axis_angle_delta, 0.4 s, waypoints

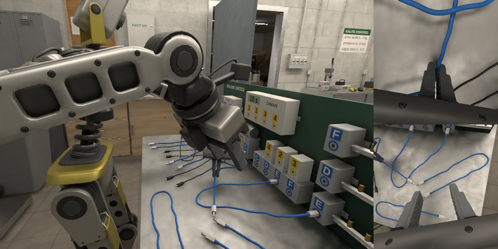R 342 -394 286, 53 25 -81, 42 -91 0, 45. L 463 -36 25, -3 -8 -100, -94 35 -1, 4. Base. Camera 198 -696 445, 20 94 -29, 98 -20 1

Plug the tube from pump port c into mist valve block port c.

right position: 0.0 0.0 0.0
left position: -2.5 9.1 0.3; rotation: 0.05 0.03 1.00 8.7; gripper: 0.0
base: 0.0 0.0 0.0
